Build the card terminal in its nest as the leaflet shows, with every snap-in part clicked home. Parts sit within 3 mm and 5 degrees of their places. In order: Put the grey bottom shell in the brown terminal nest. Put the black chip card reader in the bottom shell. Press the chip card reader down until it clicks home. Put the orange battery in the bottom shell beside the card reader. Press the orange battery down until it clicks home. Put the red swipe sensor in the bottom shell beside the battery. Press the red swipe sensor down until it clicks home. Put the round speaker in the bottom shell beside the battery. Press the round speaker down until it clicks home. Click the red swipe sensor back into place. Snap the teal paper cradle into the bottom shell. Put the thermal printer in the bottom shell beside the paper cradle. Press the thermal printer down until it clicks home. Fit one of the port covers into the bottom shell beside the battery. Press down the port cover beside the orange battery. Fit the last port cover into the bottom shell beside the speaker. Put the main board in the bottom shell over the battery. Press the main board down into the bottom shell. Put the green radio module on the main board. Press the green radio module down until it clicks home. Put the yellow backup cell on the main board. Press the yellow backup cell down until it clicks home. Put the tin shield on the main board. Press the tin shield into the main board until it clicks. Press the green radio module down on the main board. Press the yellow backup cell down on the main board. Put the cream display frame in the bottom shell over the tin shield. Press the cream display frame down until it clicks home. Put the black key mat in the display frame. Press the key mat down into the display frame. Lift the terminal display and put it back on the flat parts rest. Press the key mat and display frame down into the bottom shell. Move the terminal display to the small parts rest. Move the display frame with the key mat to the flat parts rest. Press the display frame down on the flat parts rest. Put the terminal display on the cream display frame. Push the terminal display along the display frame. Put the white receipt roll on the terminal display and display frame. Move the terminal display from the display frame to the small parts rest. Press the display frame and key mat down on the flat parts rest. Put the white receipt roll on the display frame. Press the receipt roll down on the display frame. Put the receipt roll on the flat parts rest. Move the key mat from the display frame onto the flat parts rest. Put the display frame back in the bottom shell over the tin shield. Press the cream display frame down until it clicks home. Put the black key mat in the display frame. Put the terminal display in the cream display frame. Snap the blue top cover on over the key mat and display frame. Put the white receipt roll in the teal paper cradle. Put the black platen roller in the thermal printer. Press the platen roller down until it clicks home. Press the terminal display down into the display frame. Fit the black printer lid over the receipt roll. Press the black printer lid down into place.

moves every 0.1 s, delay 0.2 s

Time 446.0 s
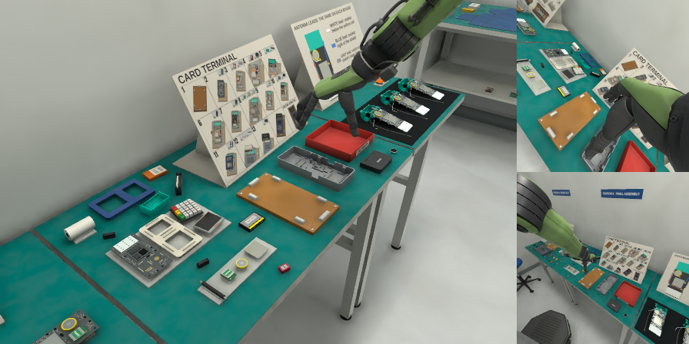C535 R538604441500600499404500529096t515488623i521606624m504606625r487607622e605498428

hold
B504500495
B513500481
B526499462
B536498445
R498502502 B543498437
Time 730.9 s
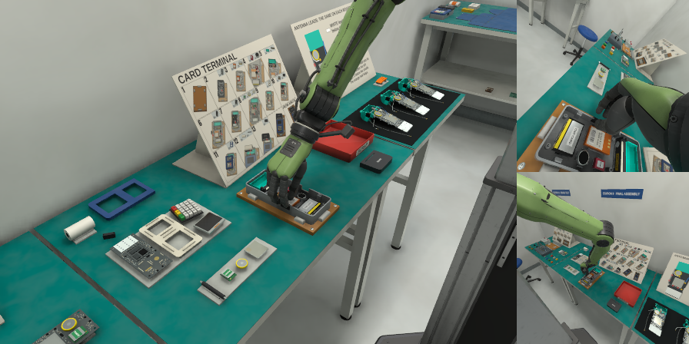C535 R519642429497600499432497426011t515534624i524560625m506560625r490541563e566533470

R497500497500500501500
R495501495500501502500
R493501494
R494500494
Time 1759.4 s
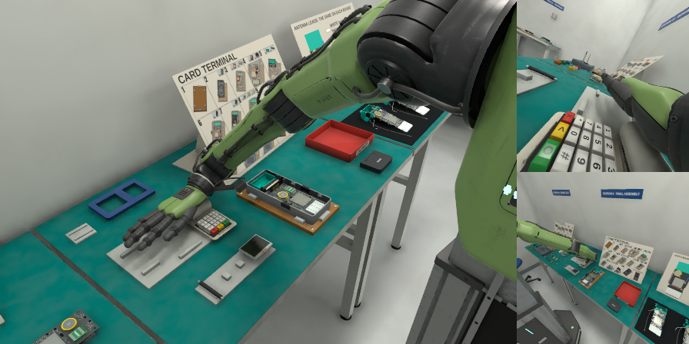C535 R457658404481586452439451438028t555604574i526640601m505653602r482644597e516576417

R500502499i500503497
hold
hold
Ri500500499
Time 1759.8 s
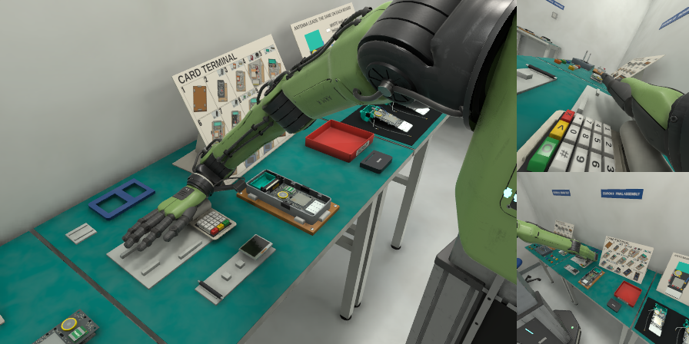C535 R457658404481586453439452437028t555604574i526641601m505653602r482644597e516576417

Ri500500499
Ri500500499
Ri501503496
hold
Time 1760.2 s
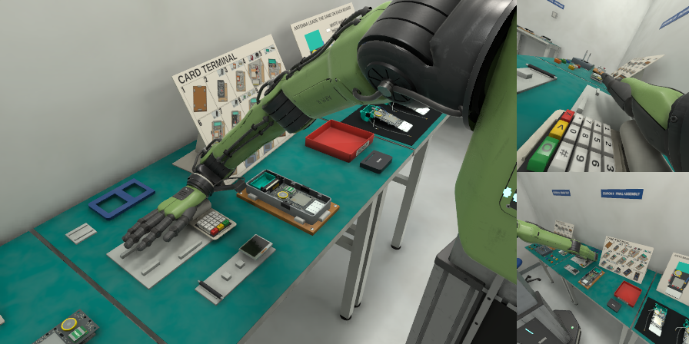C535 R457659405481586453439452437028t555604574i526640602m505653602r482644597e516576417

hold
hold
Ri500503496
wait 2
R501501498
R501502498
hold
R500502498
hold
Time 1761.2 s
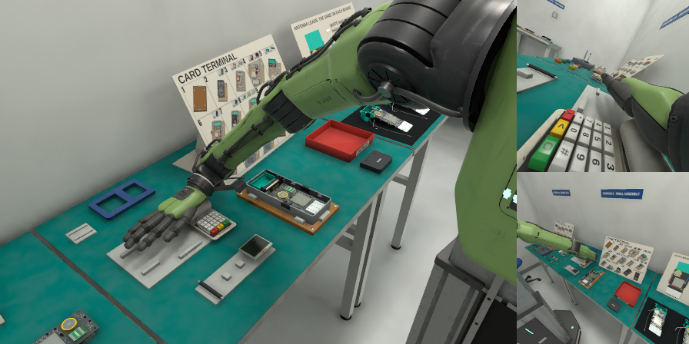C535 R457659405481587453439453437028t555604574i526641601m505653602r482644597e516576417

hold
hold
hold
hold
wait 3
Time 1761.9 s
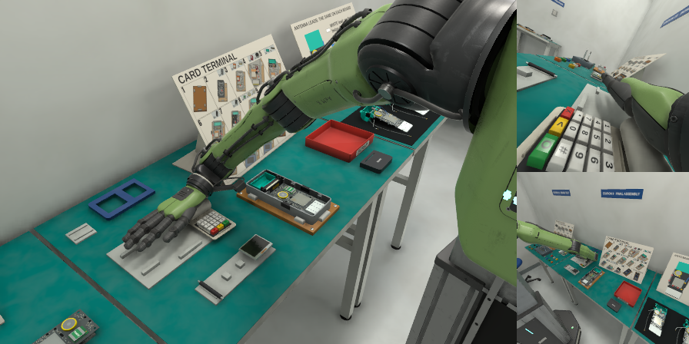C535 R457659405481587454438453437028t555604574i526641601m505653602r482644597e515576418

Ri500499500
R501497496i500503496
R501493496e501499496
R501492497
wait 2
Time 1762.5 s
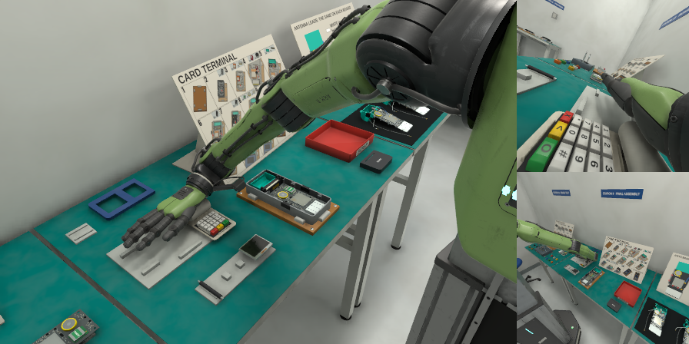C535 R457658404481586452439452437028t555604574i526640601m505653602r482644597e516576417

hold
Ri500499500
Ri501503496
R500499499
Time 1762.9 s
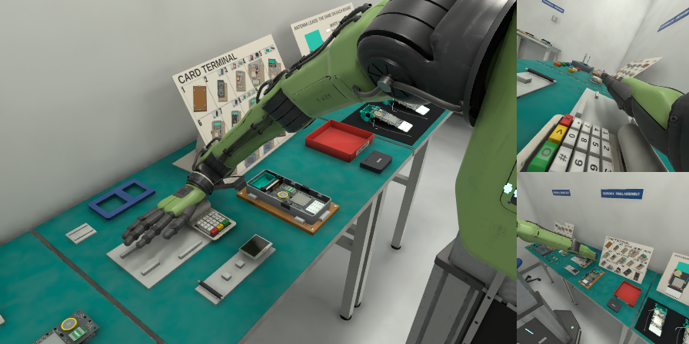C535 R457657404481585451439450438028t555604574i526641601m505653602r482644597e515576417

R498499496
R496499494
R497499495
Ri500499500
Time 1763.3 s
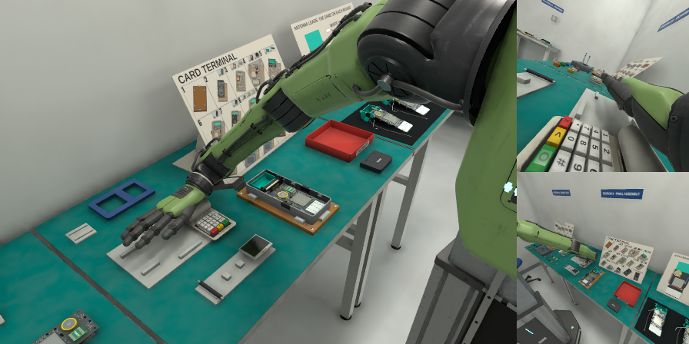C535 R456657403480585451439450438028t555604574i527641600m505653602r482644597e515576417

Ri500503496
hold
hold
hold
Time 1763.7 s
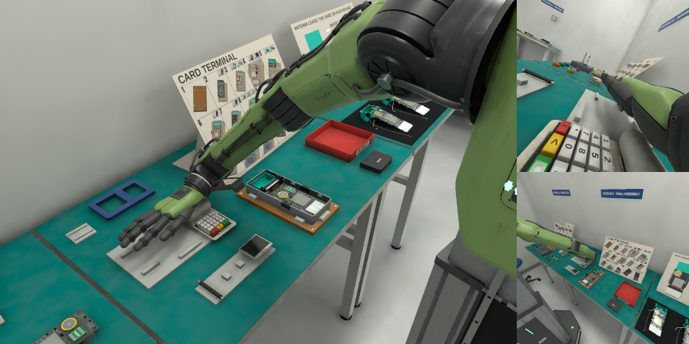C535 R456657402480585451439450438028t555604574i526640602m505653602r482644597e515575417

Ri500499500
Ri500503497
hold
hold
R500501500i500500499
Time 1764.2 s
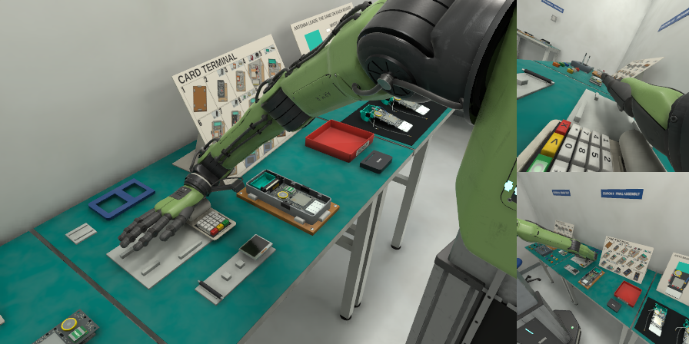C535 R456657402480585451439450438027t555604574i526639602m505653602r482644597e515575417

R500502500i500500499
R500503500i500500499
R500503500i501503496
R500504500
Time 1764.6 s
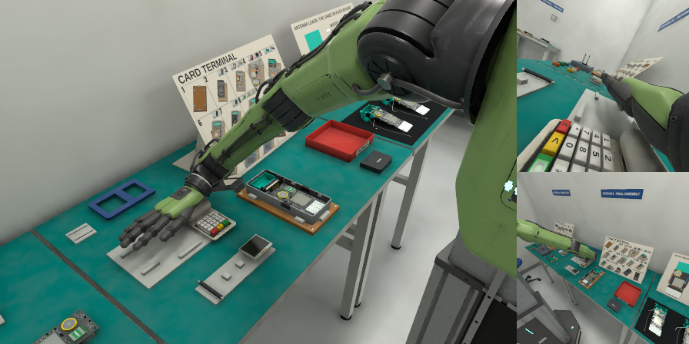C535 R456657402480585452439451438028t555604574i526640601m505653602r482644597e515575417

R500504500
R500500500500500500500
Ri500503496
hold
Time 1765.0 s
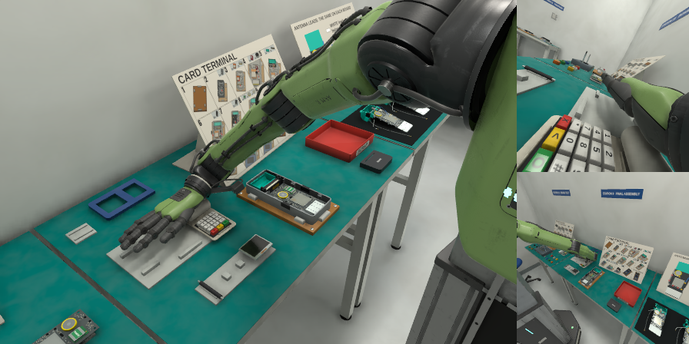C535 R456658403481586453439452437028t555604574i527640601m505653602r482644597e515576417

hold
hold
hold
hold
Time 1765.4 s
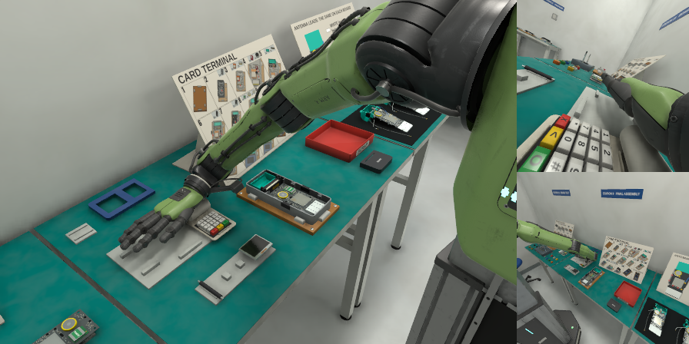C535 R455658403481586452439451437028t555604574i526640601m505653602r482644597e515576417

hold
hold
hold
hold
hold
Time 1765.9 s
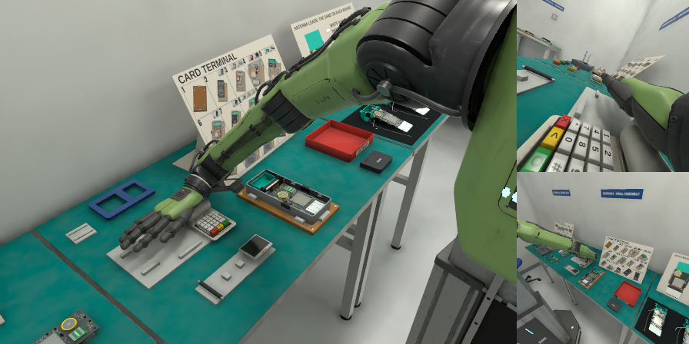C535 R455658403481586452439451437028t555604574i526641601m505653602r482644597e515576417

R501500499
R501501499
hold
R500501499
Ri500499500
Ri500503496
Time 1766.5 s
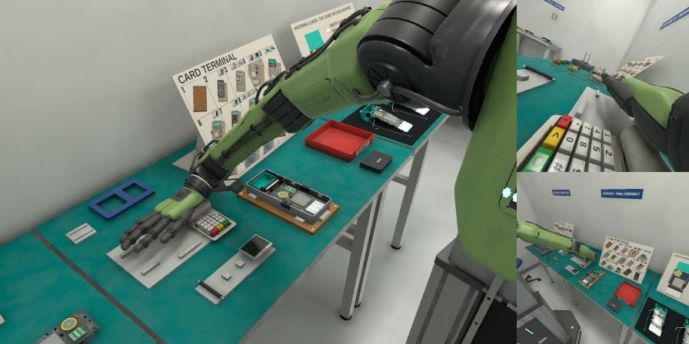C535 R456658403481586452439452437028t555604574i526641601m505653602r482644597e515576417

hold
hold
hold
hold
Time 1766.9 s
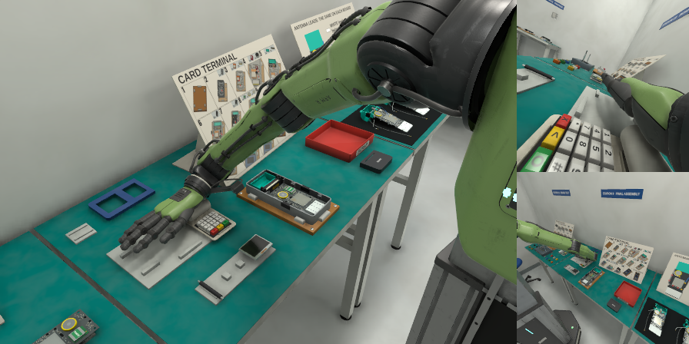C535 R455658403481586453439452437028t555604574i526641601m505653602r482644597e515576417

hold
Ri500499500
Ri501503496
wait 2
R501501498
Ri500503496
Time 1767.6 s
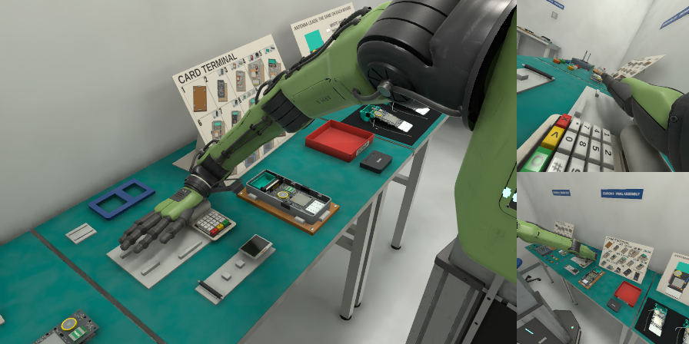C535 R455658403481586453439452437028t555604574i527640601m505653602r482644597e515576417

R501502498i500499500
Ri500503496
hold
hold
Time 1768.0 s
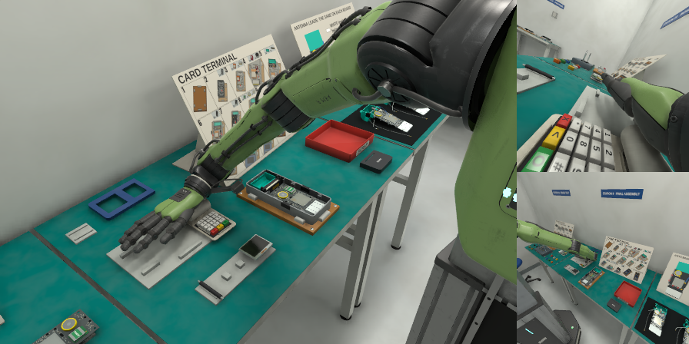C535 R456659403481586453439453437028t555604574i526640601m505653602r482644597e515576417

hold
R500500498i500499500
Ri500503496
hold
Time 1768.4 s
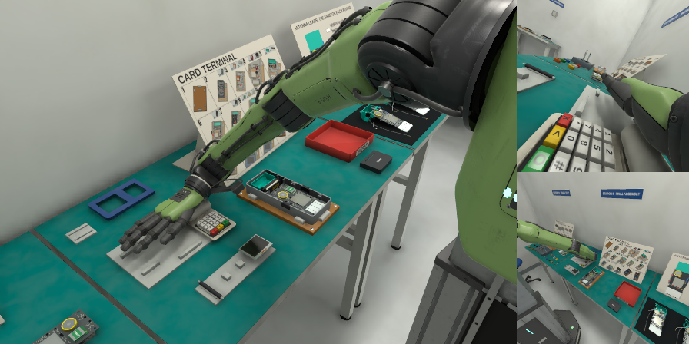C535 R456659403481587454438453437028t555604574i526641600m505653602r482644597e515576417

hold
hold
R500501498i500499500
Ri501502497
R501502498i501503496
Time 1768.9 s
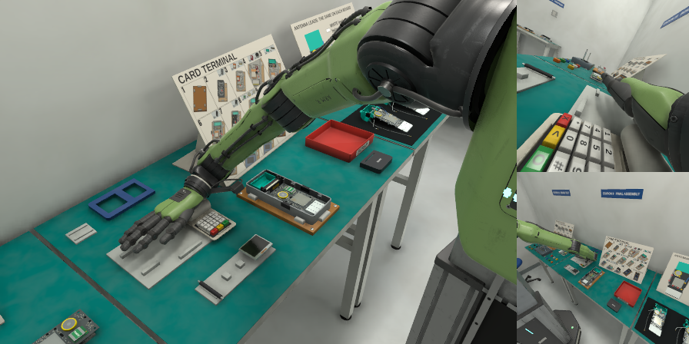C535 R455659403481587454438453437028t555604574i526641600m505653602r482644597e515576417

hold
Ri500504495
hold
hold
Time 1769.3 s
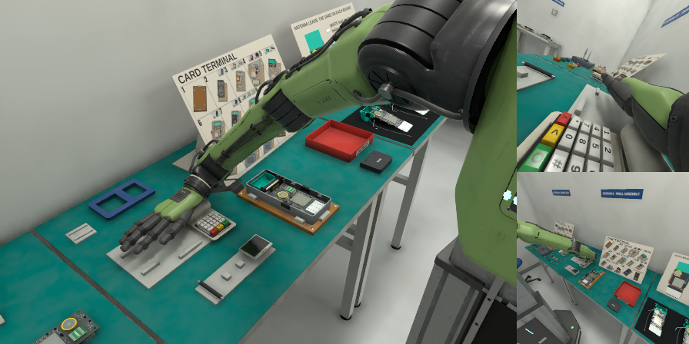C535 R455659403481587455438454436028t555604574i527640601m505653602r482644597e515576418

Ri500499500
Ri500503496
hold
hold
Ri501503496
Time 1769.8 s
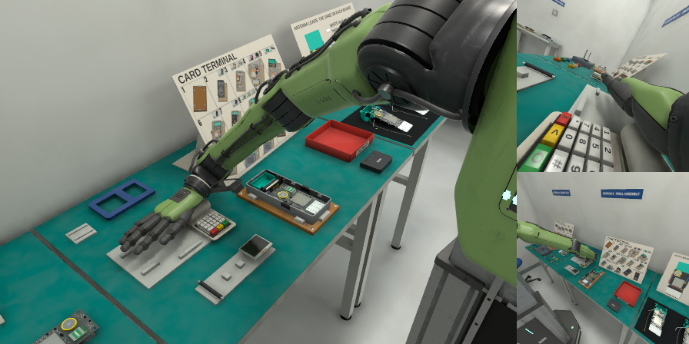C535 R455659403482587454438454436028t555604574i526640602m505653602r482644597e515576418

Ri500499500
R501502497i501503496
hold
R501503497
hold
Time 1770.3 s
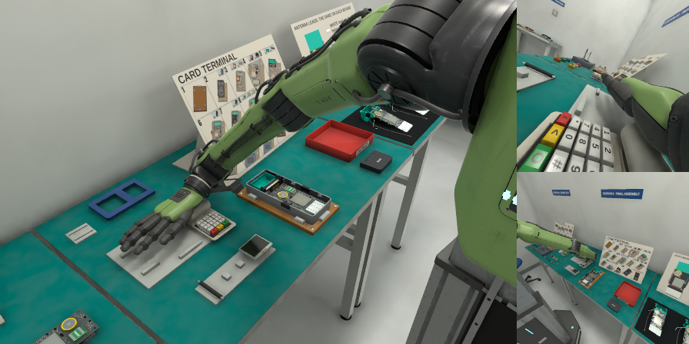C535 R455659403482587454438454436027t555604574i526639602m505653602r482644597e515576418

Ri500499500
Ri500503496
hold
hold
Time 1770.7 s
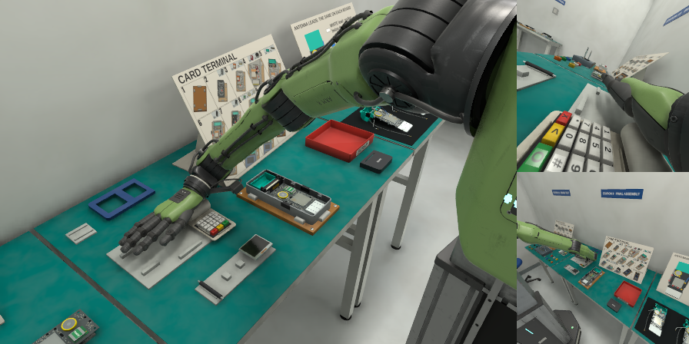C535 R455659403482588455438455436028t555604574i527640601m505653602r482644597e515576418

hold
hold
Ri500499500
hold
Ri500503496
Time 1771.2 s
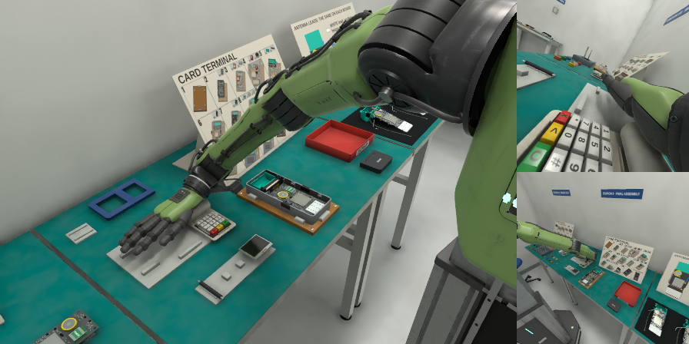C535 R455660404482588456438455436028t555604574i526641600m505653602r482644597e515576418

hold
hold
R501502496
R501503496
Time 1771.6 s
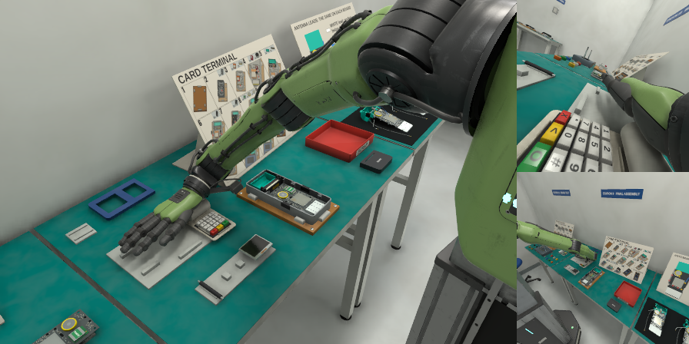C535 R455660404482588456438455436028t555604574i526640601m505653602r482644597e515576418

hold
hold
hold
hold
hold
